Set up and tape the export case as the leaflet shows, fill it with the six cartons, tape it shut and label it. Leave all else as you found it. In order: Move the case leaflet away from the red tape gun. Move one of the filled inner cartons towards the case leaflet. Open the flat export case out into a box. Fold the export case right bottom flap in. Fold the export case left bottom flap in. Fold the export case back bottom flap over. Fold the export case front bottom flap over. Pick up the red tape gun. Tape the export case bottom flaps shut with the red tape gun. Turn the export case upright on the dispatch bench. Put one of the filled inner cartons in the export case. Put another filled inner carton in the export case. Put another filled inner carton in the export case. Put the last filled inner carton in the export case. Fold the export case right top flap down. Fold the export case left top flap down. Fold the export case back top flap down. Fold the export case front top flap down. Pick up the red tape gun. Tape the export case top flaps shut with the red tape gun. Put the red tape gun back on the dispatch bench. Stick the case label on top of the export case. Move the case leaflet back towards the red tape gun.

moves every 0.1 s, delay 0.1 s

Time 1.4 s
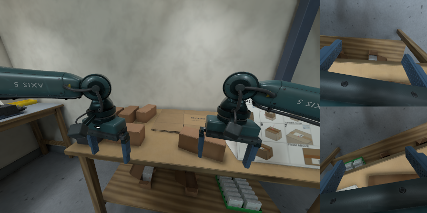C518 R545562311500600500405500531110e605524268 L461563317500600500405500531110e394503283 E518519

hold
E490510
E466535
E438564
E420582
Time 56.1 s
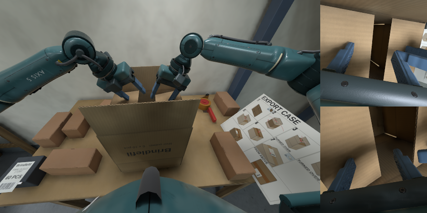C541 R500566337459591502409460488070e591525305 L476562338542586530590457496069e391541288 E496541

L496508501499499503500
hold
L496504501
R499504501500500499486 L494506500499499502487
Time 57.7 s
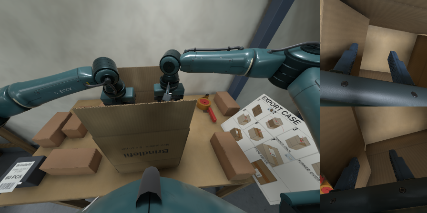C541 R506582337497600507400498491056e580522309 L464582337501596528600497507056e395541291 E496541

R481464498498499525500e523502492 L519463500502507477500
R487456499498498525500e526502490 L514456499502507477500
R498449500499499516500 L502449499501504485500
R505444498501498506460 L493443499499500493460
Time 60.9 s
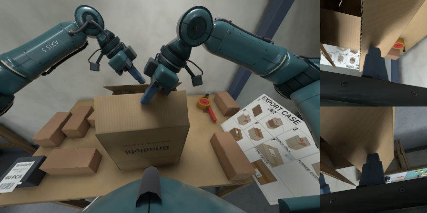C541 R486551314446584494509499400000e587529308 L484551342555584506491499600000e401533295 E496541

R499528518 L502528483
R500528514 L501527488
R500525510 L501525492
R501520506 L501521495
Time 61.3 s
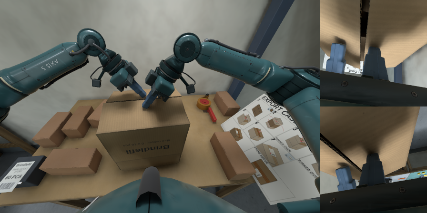C541 R486563320446584494509499400000e587537309 L485562335555583505492499600000e396540292 E496541

R501514503 L501515498
hold
R501498500 L500498501
R501487498 L500486503
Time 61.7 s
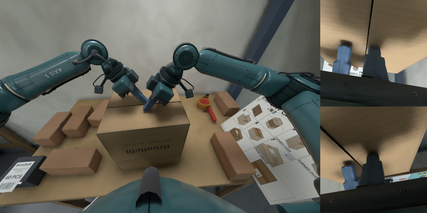C541 R486566321445584495508500400000e588538308 L485566335555584505492499600000e395541292 E496541

R501474493 L499474509
R501466485 L499466516
R504464485e501479498 L496464516
R509465491500500500500e504479496 L490465509
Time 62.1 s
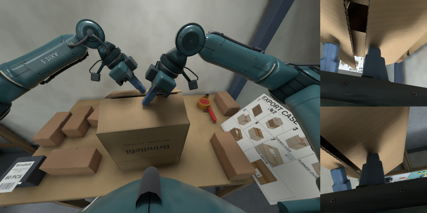C541 R487553317446584495508500400000e587531308 L484552339555584504492500600000e399535294 E496541

R513466498 L486467502
R514467500 L485467500
R511474501 L489474499
R506488501 L495488500
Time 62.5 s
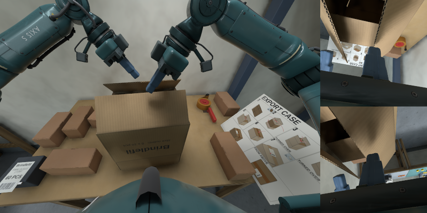C541 R492541316446584496508500400000e589526307 L479540339555584504492500600000e399530293 E496541

hold
R500500500
L500500500
hold
hold
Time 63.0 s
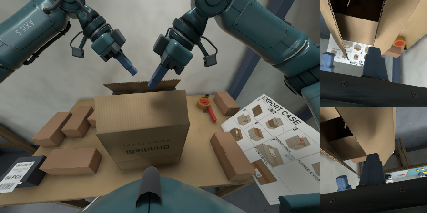C541 R493539316446584496508500400000e590525306 L478539339555584504492500600000e399528293 E496541

B499497505
B497492514
B496485525
B495479534
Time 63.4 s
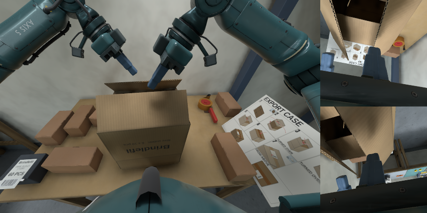C541 R493539316446584496508500400000e590525305 L478539339555584504492500600000e399528294 E496541

B494474543
B493470550
B493467556
B492464560
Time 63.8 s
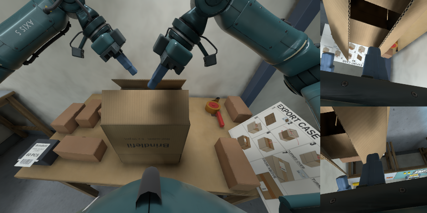C541 R493539316446584496508500400000e590525306 L478539339555584504492500600000e399528293 E496541

B492463562
B492463562
B493464560
B493466556
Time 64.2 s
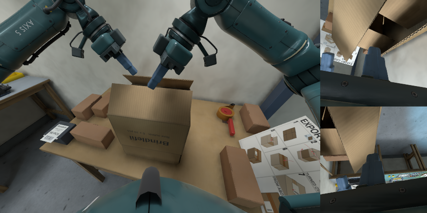C541 R493539316446584496508500400000e590525306 L478539339555584504492500600000e399528293 E496541

B493468552
B494473545
B495478538
B496483529
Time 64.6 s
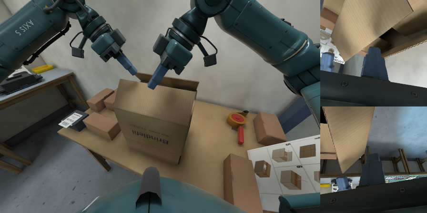C541 R493539316446584496508500400000e589525306 L478539339555584504492500600000e398528293 E496541

B497489519
hold
hold
hold
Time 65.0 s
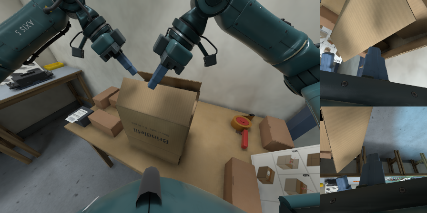C541 R493539316446584496508500400000e589525306 L478539339555584504492500600000e398528293 E496541

R524499505496508498540 B500500501
R549497510493516495540
R561495513491520494540
R559496512491519494540e533499477
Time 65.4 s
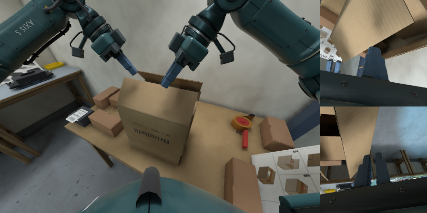C541 R505538319449586498493493400014e596525303 L478539339555584504492500600000e399528293 E496541

R557497512491519494540e530497476
R556497511491518494540e526497477
R553499511491518494534
R549503510492517495500
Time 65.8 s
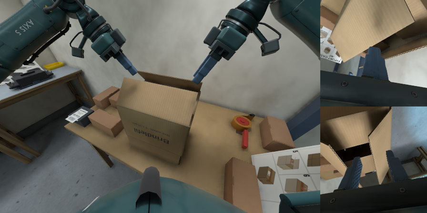C541 R532537325457590499463481409055e611525291 L478539339555584504492500600000e399528293 E496541

R547507510493517495500
R546510510494517495500
R546515510494518495500
R547519510493519494500
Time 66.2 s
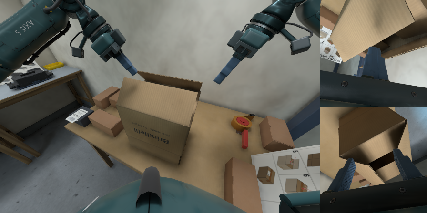C541 R549540328462592501443477421071e617527285 L478539339555584504492500600000e399528293 E496541

R547523510494520494500
R547526510495521495500e515507478
R546531509495521495500e514508478
R546534509495522494500e511507481
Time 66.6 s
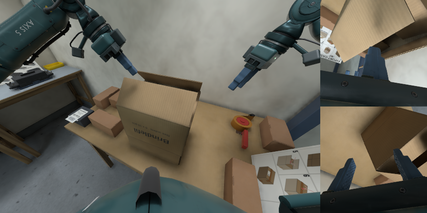C541 R569550333469595502421476444071e623531276 L478539339555584504492500600000e399528293 E496541

R546539510495523494500
R547542510495524494500
R546545509496524494500
R546548509496524494500
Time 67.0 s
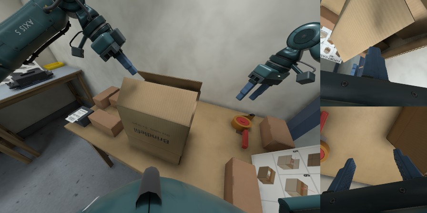C541 R588567337478598504405480476071e628534268 L478539339555584504492500600000e399528293 E496541

R543548509496523494500
R541546508497522494500
R539544507497521494500
R539543507497521495500
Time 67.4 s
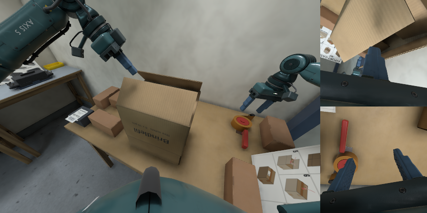C541 R608589341489599504402488513071e629539264 L478539339555584504492500600000e399528293 E496541

R539544508497521495500
R539545508497521494500
R538544508497521494500
R536540507498520495500e493507515
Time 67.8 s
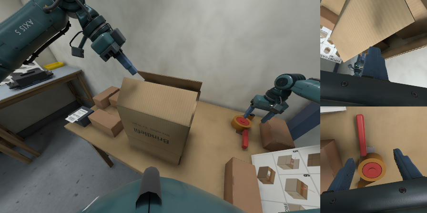C541 R623606344496600501408496540071e628542267 L478539339555584504492500600000e399528293 E496541

R523525504499512497500
R508509502
hold
hold
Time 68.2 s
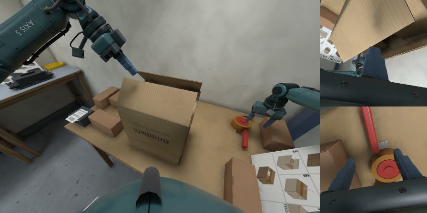C541 R631615345500600500415500553071e626545271 L478539339555584504492500600000e399528293 E496541

hold
hold
R500520501500501500500
R500540501
R501549501
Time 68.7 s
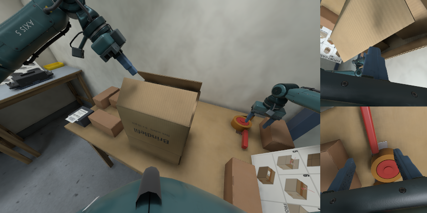C541 R631620345500600500416500554071e625547273 L478539339555584504492500600000e399528293 E496541

R501544501
R500539500501500499500
R500534500
R501530500
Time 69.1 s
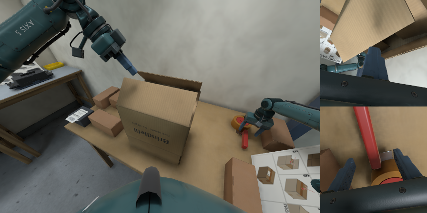C541 R631637345500600500416500554071e622553276 L478539339555584504492500600000e399528293 E496541

R500525500
R500514500
R500505500
hold
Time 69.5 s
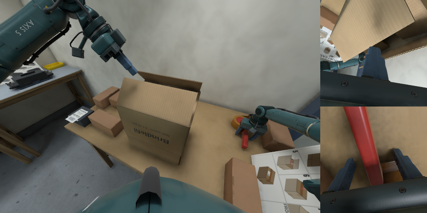C541 R631647345500600500416500554071e620558278 L478539339555584504492500600000e399528293 E496541

R500500500500500500460
R500500500500500500460
R500500500500500500460
R500500500500500500460
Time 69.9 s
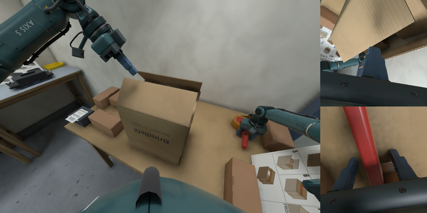C541 R631647345500600500416500554052e619558278 L478539339555584504492500600000e399528293 E496541

R500500500500500500460
R500500500500500500460
R500500500500500500466
hold
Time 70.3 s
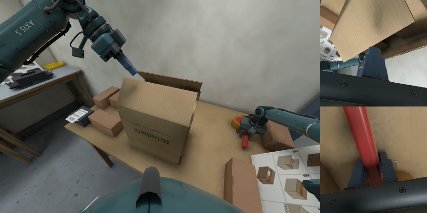C541 R631647345500600500416500554022e619558279 L478539339555584504492500600000e399528293 E496541

hold
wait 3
R500485500
R499469501500498499500e510481491
R494453506505489497500e516473483
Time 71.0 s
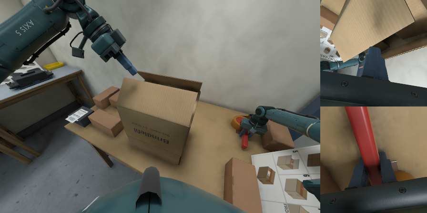C541 R631644345500600499415500553022e621555277 L478539339555584504492500600000e398528293 E496541

R488444508510479494500
R485440509512474492500
R484441509512474492500
R484442511512474492500
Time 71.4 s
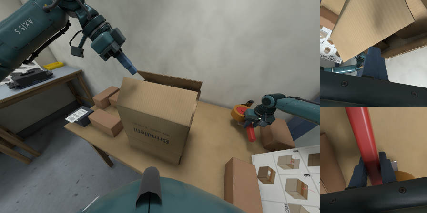C541 R626620348507599513404504526022e628545267 L478538339555584504492500600000e399528293 E496541

R484441511512473492500
R483441510512473492500
R482440510512473492500
R482440510512474492500
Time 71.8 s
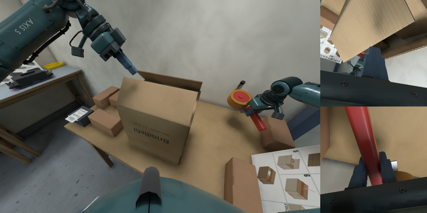C541 R620599352510595531401513492022e630541261 L478538339555584504492500600000e399528293 E496541

R483439511512473492500
R483442511512473491500
R483444511513473489500e500492496
R483448510513474488500e500492498
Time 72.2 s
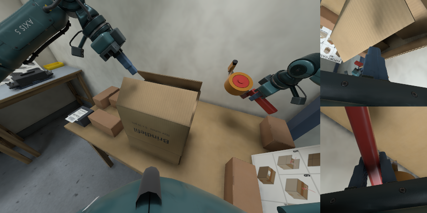C541 R613574356506587549414530458022e632538257 L478538339555584504492500600000e399528293 E496541

R484451511512475487500e499493500
R485455511512475486500
R486459511512476485500
R487463511513478484500
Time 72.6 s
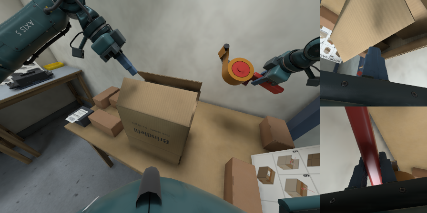C541 R606554360501577564444554437022e631536258 L478539339555584504492500600000e399528293 E496541

R488468511513480483500
R489472511513480482500
R491476511513481481500
R492480512514482480500
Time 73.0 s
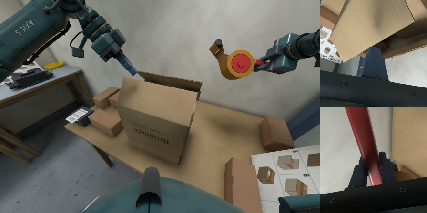C541 R601541365497564577482575437022e631535259 L478539339555584504492500600000e399528293 E496541

R492483512514483479500
R493488512515484478500
R494492512515486477500
R495497512517486475500
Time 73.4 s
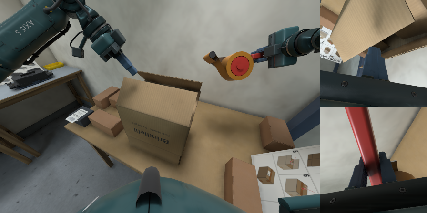C541 R598533371495546589528586457022e631536258 L478539339555584504492500600000e399528293 E496541

R495498512518486475500
R496500512518486474500
R495500513518486473500
R494500513519486473500
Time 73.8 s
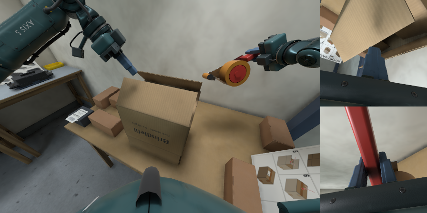C541 R596533376491527596561577484022e632537256 L478539339555584504492500600000e399528293 E496541

R493500512519487473500
R493501511518487473500
R493501510517487474500
R496500506511491484500
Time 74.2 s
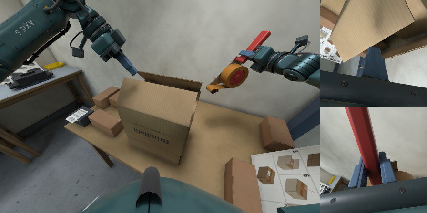C541 R594534381479506598587546516022e632539257 L478539339555584504492500600000e399528293 E496541

R498499501
hold
R499499499500500500500
R500499500
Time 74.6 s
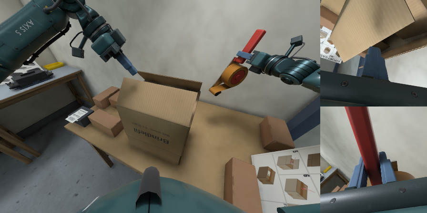C541 R592534383471500596591531527022e631539258 L478539339555584504492500600000e399528293 E496541

hold
hold
hold
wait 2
R501498499
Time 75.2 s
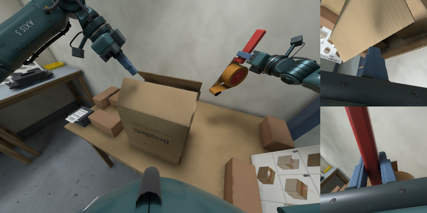C541 R593534383471500596591531527022e631539258 L478539339555584504492500600000e399528293 E496541

hold
hold
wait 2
B500501498
B500504496
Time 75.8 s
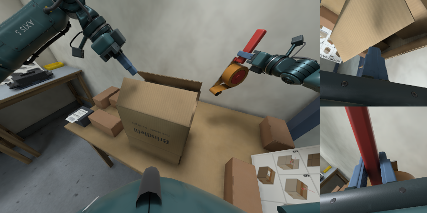C541 R593534383471500596591531527022e631539258 L478539339555584504492500600000e399528293 E496541

B500507493
B501511490
B501514487
R499499500 B501517484
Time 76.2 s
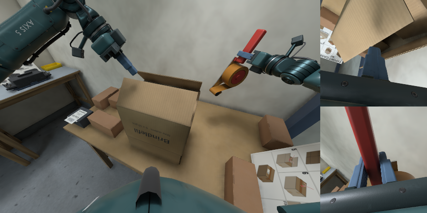C541 R593534383471500596591531527022e631539257 L478539339554584504492500600000e398528293 E496541

B501519482
B501522480
B501525477
B502528474
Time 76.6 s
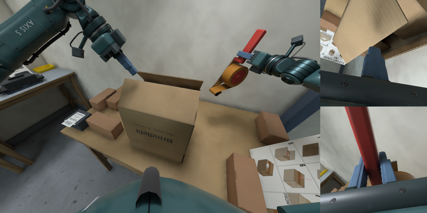C541 R593534383471500596591531527022e630539257 L478539339554584504492500600000e398528294 E496541

B502530472
B502531471
B502533469
B503535467
